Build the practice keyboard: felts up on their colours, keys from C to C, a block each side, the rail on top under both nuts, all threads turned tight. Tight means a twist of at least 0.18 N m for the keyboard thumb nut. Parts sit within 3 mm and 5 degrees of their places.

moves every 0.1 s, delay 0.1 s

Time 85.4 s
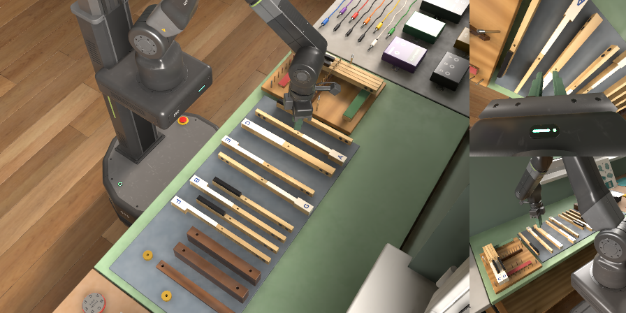C556 R540790470499600500496500400019e492663508

R486499470499532499500
R486499470499530499500
R486499469500524500500
R486501468500517500500
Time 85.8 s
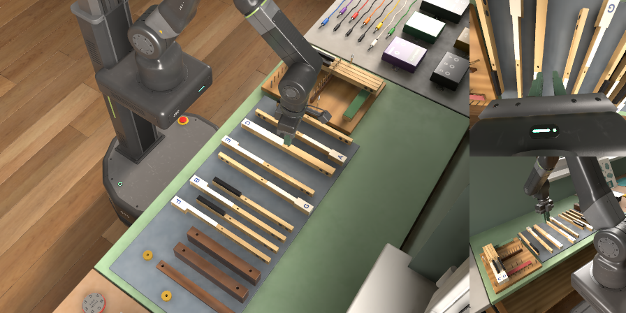C556 R534790456500600500451500413019e490664500

R488506472500508500500
R490511479499502500500
R494518488
R497522495
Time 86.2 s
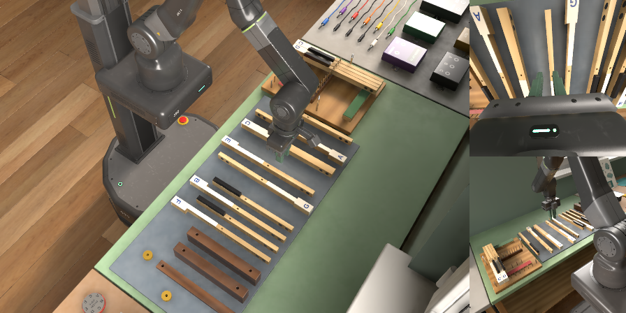C556 R529794445500600500441500419019e491667493

R499522498
R499519500500500500500
R499511501
hold
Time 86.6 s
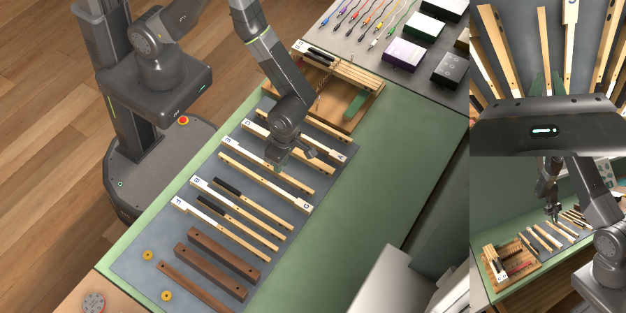C556 R529803444500600500441500419019e495671490

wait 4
R500499501
hold
hold
hold
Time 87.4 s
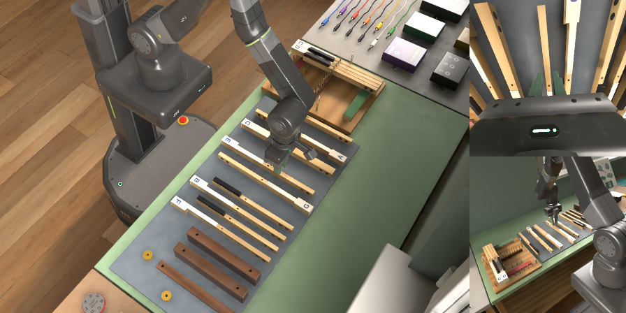C556 R529803444500600500441500419019e495671490

R499505501
R499510501
R500510501
R500509501
R499508501
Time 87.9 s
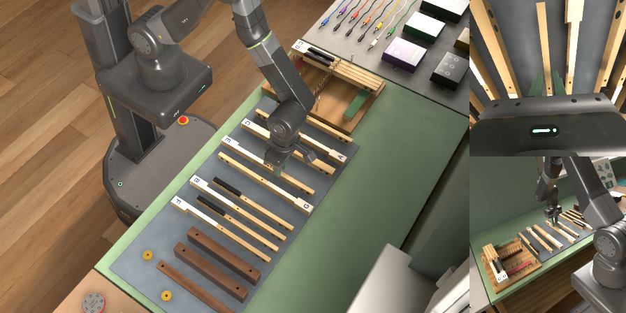C556 R529807444500600500441500419019e497674488

R499507500
hold
hold
R499499501500500500481
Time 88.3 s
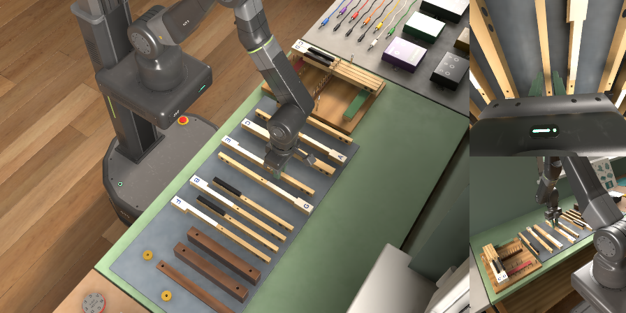C556 R529810444500600500441500419019e498675488

hold
hold
hold
hold
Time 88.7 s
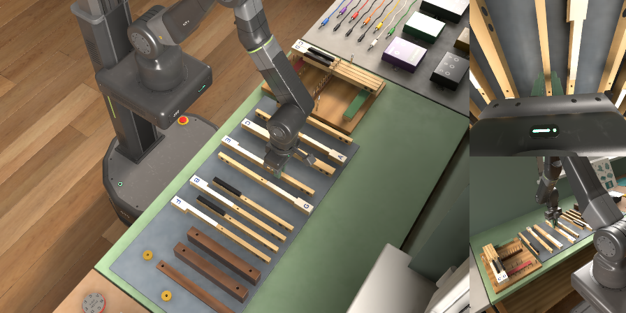C556 R529810444500600500441500419012e498675488

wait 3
R500487500
R500474500
R499466501
R500464502
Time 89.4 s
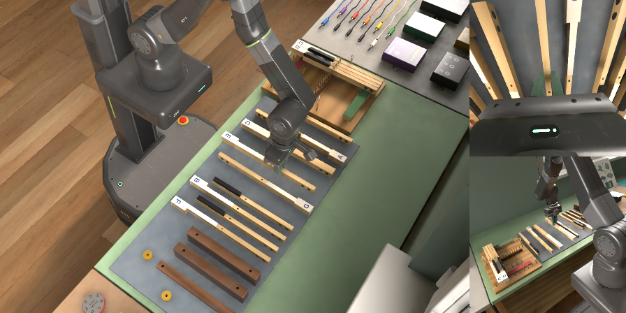C556 R529800444500600500441500419012e493670491

R503464506
R507468512
R514477523
R520487533500500499500
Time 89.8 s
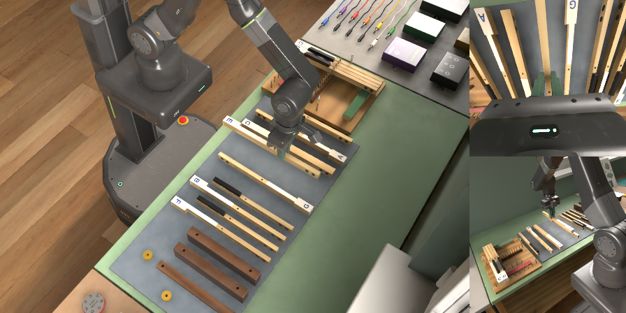C556 R532788448500600500441500419012e489664497

R525495540
R527498543499500499500
R526499544
R526499544500499499500
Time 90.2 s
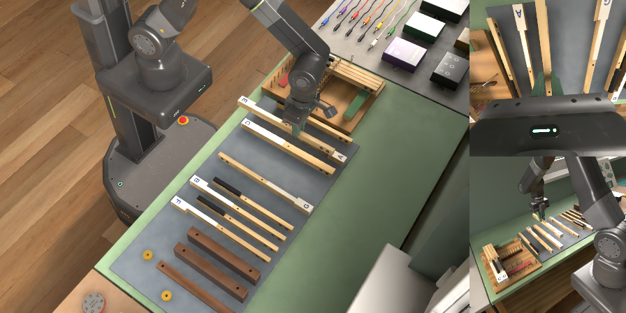C556 R545786469501600498441499419012e491662509

R527499544
R527500544500500499500
R526500544
R526499544500500499500
